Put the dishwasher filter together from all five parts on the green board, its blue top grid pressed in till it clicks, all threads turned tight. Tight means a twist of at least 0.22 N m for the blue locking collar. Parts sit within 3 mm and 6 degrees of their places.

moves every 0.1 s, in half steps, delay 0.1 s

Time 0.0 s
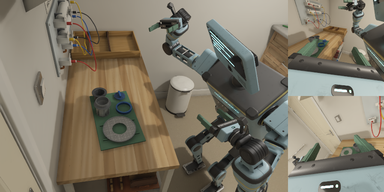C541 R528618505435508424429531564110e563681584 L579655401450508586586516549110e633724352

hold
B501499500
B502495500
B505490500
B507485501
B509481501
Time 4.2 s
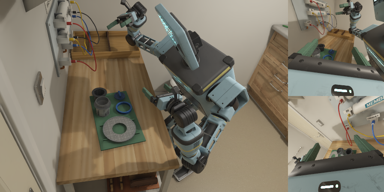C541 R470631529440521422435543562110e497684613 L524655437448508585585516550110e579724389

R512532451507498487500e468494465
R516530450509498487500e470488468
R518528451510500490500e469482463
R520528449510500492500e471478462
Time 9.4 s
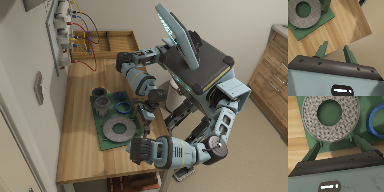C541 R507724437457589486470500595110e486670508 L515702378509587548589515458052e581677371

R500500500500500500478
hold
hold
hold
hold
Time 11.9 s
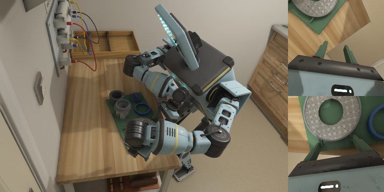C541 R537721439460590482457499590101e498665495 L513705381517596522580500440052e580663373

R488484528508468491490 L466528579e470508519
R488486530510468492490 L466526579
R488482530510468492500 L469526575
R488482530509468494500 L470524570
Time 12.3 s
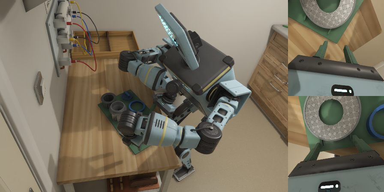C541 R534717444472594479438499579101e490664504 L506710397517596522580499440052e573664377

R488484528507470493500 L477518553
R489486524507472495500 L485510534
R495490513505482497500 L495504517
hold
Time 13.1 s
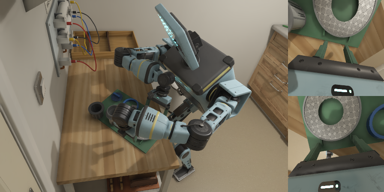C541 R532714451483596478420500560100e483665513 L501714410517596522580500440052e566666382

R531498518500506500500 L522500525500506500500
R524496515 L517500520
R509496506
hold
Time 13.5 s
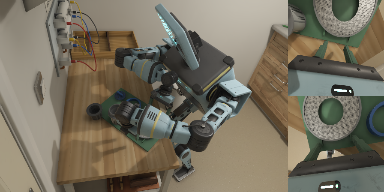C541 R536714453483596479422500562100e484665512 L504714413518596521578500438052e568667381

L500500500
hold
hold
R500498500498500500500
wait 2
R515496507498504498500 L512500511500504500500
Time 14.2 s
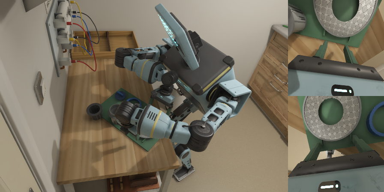C541 R536714453483596479422500562100e484665512 L504714413518596522578500438052e568667381

R530496512498508498500 L521500518500508500500
R527496509 L516500513
hold
R500498500
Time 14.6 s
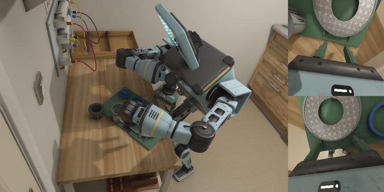C541 R540714455482596479424500565100e486664509 L507714416518596521576500435052e569667380

L500500500
hold
hold
hold
R502504492494504499500
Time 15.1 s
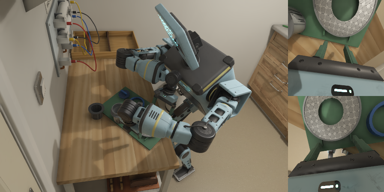C541 R540714455482596479424500565100e486664509 L507714416518596521576500435052e569667379

R501510484491508502500
R501516474491512504500
R501518464489518506500
R501520455488524508500
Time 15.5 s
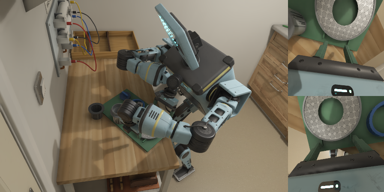C541 R540717450477594476428500570100e488665506 L507714416518596521576500435052e569667379

R499520455488528508500
R496518458491528506500e531496465
R495514464493528505500e531500467
R495508475493526505500
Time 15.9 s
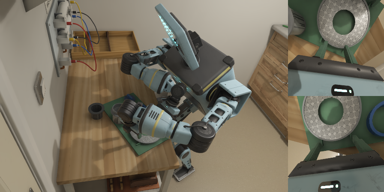C541 R539722441465591476443499582100e494665498 L507714416518596521576500435052e569667379

R493506482493524503500
R492506490494520499500
R493506495496518497500
R495506497496516497500
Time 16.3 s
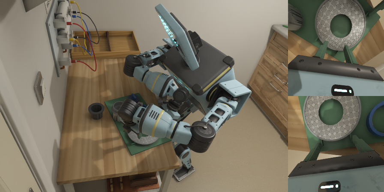C541 R538723438459589481455499589100e498666494 L507714416518596521576500435052e569667379

R498506502496512497500 L500500500
hold
R498508502498506500510
hold
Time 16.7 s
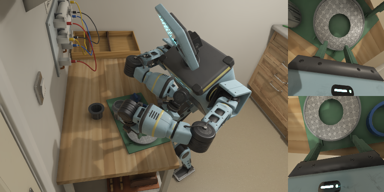C541 R537723437458589482459499591100e499666493 L507714416518596521576500435052e569667379

hold
R500502500498502498500
hold
hold
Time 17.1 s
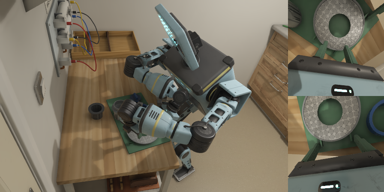C541 R537723438458589482461500592110e499666493 L507714416518596521576500435052e569667379

R500480502 L497500495
R497462505500496498500e496460511 L492500490500498500500
R493466513505484495500e487450524 L488500487e495492505
R492480521508474491460e475472534 L487500485500496500500
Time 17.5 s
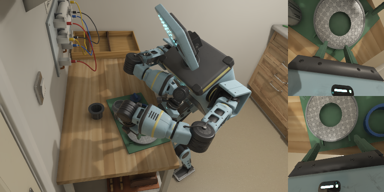C541 R537718438460590482459500591110e499663494 L506714414518596521576500436052e569667380

R489488524508468489460 L485500483500496502500
R489492526510466490460 L487502483500496500500
R489492526508466489462 L487498483500496500500
R491492527508466489500 L490500488
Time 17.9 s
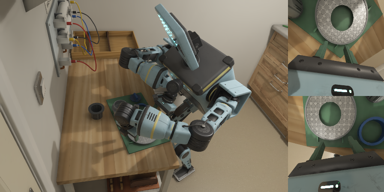C541 R535716444471594480438498578069e492659503 L503714411517596522578500438052e568666381

R489492526506466491500 L492500490
R489494524504470493500 L493500493500498500500
R493498515503482495500
hold
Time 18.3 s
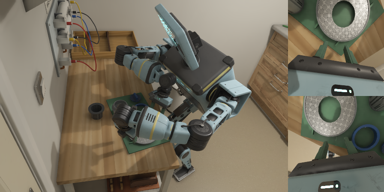C541 R532714449483596477421501562052e485661512 L501714409517596522579500439052e567666381

hold
hold
hold
R498516498 L504518499
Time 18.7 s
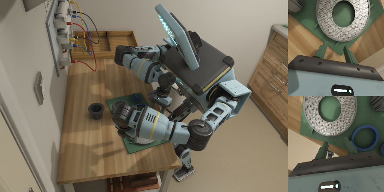C541 R532714449484596478421501561052e484662513 L501714409517596522579500439052e567666381

R497534495 L507534497
R497540493500500502500 L509540498
R497536493 L508532502
R494520491 L509520506
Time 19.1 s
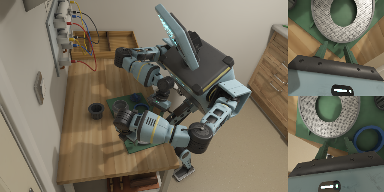C541 R532721448483596478421500561052e484665512 L502721409517596522579500439052e568669380

R490506488 L510506512
R494500491 L506500509
hold
R495500495
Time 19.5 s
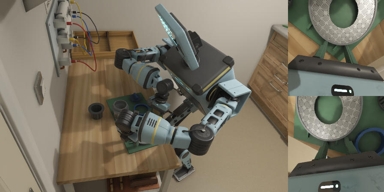C541 R531723447483596479421500561052e484667511 L504723410516596521580500439052e569671379

hold
R495496495 L503494507
R495470495 L503470507
R495442495 L503442507
R492422498e504452511 L500424510e494456511
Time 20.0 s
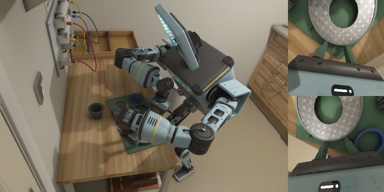C541 R531719447483596479421500561052e484666512 L504718409516596521579500439052e569669379

R485416503 L495420513500500498500e489456516
R473430513498494502500 L490432518500494498500e489468516
R463450521498486502500 L490450520502488498500e491476515
R452464527498476502500 L492464521502478498500
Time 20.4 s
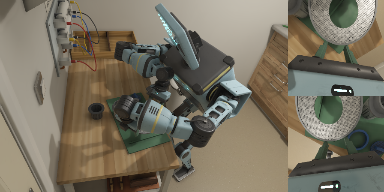C541 R528703449484596478418500558052e484657516 L502703411515597521582500442052e567661382

R445476532498468502500 L496478520502468498500
R438484535498464502500 L496486522504464499500
R434490536498464502500 L495492527504464499500
R432494535498464502500 L492494531502464498500
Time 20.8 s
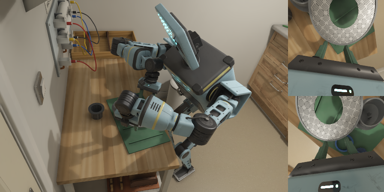C541 R516699458490596475407500536052e478658530 L500699414510596525593500464053e568658382

R428498537498464502500 L489496535502464500500
R428498535498464502500 L488500538502464500500
R428498533498464502500 L490500541504464499500
R429498531498464502500 L490498543504464499500
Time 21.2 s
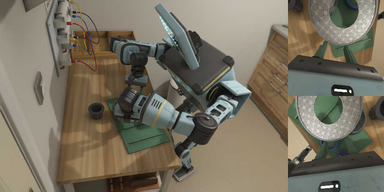C541 R501699466498596473400501509052e473665547 L497699420502597526600500491053e568657382

R427500528498464502500 L487498544502464500500
R428500526498464502500 L486500548502466500500e494484511
R432498525498464502500 L488500549504466499500
R439498521498468502500 L489498547504470499500
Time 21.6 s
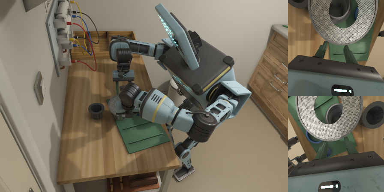C541 R486699473506596473402501481052e472670559 L495699428495597526598500519053e568655383

R450500515498474502500 L490500539502476500500
R472500507498486502500e502498513 L493500525502486500500
L499498514
hold
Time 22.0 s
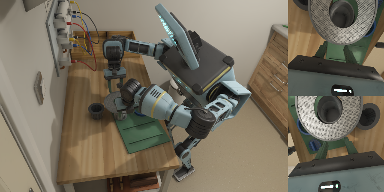C541 R477699477510596474406500466052e473671564 L493699433491597524594500535052e566653385

R501498494
hold
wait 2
R502508492 L499510504
R502520490 L498522502
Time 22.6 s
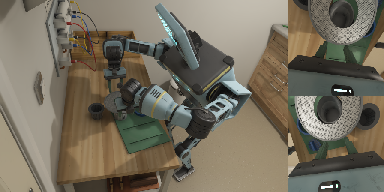C541 R477699477509596475406500465052e473671564 L493699433491597525594500535052e566653385

R502528490 L498526502
R502528492 L499526506
R501526494 L500526508
R501522496 L501524506
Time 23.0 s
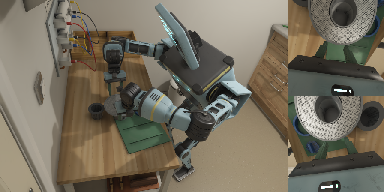C541 R477705476509596475406500466052e473674564 L493704432491597525594500535052e566656384

R497514505 L502514498
R495504513 L506506489
R496500511 L504500489
R499500504 L501500494
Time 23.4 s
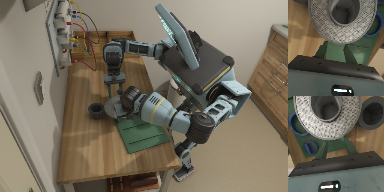C541 R477708478509596474406500466052e473676566 L494708431491596525594500534052e567658383

hold
hold
R506482499503486505540 L515490485500490502540
R515466499506472509540 L533482468501480504540
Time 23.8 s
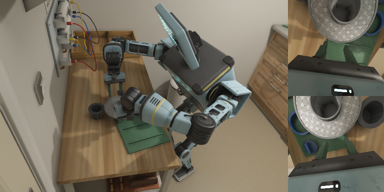C541 R477708478509596473406500466052e473676567 L494708431491596526594500534052e567658383

R528466491506466511540 L546474454503472507540
R539480487506466511534 L553470447503468507535e580484457
R547486487508464512500 L554468445503466507500e585480462
R551490488508464510500 L554470445503466507500
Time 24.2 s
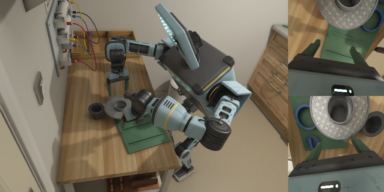C541 R482702476507598479417495445101e472672561 L503702421482595524586503552104e581655374

R552490486508466510500 L554468445505466505500
R552490486509466508500 L554468445507466505500
R552488486507464507500e504476458 L554468445507466507500
R552488486507464507500 L554470445507468507500
